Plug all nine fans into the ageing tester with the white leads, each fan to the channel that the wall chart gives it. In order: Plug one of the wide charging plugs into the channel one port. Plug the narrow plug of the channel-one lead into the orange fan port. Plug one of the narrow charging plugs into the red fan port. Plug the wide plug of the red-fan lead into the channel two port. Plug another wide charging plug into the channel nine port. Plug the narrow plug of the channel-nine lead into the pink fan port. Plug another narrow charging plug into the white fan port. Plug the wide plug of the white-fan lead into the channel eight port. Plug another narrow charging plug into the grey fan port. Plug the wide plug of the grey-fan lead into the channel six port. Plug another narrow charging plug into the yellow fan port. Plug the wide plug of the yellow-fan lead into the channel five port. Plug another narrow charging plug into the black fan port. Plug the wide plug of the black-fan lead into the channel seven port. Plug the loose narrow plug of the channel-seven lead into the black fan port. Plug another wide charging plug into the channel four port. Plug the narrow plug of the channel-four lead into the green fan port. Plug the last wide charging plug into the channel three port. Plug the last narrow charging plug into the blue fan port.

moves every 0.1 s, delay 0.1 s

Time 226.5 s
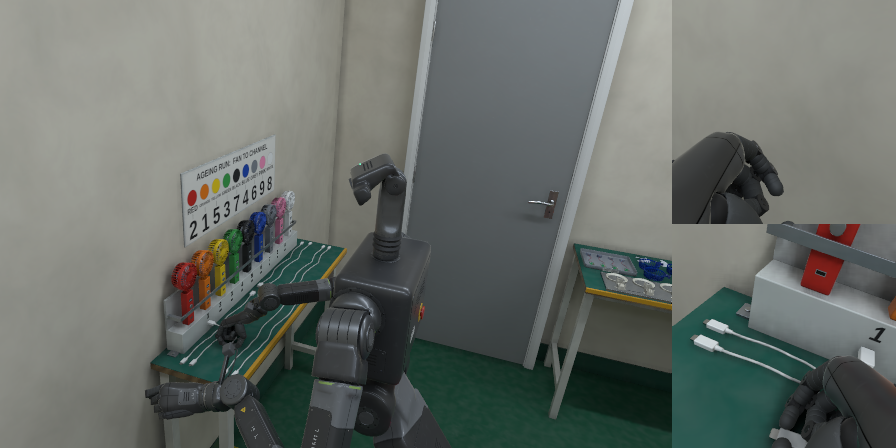C522 R429756587488593465405500532001t517534607i519557609m507543568r490541560l479541555e535703613 L413715483447567553584534542012t517472607i517434608m507456574r490460566l478460559e504707404

Rt501505498i501495497m500501499r500500499l500500499
Rt501504498i501496498
Rt500501500i500499500m500500499
Rt500499500i500501500m500499501r500500501l500500501
Rt500498500r500500501
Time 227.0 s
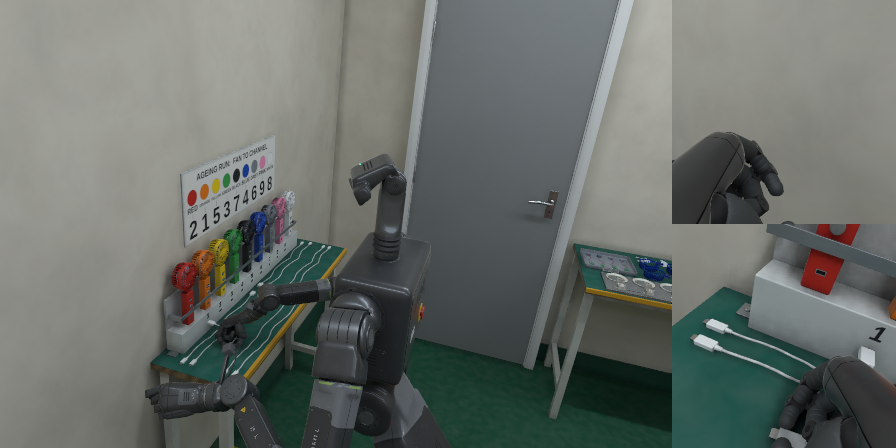C522 R429756587488593465405500532002t517534606i519557608m507544567r490541560l478541554e535703613 L413715483447567553584534542012t517472607i517434608m507456574r490460566l478460559e504707404

Rt500497500i500502500
Rt500497501i500503500
Rt500495501i499507500m500500501r500500501
Rt500498500m500500503r500500502l501499502
Rt500500499m500500505r500499503l501498503
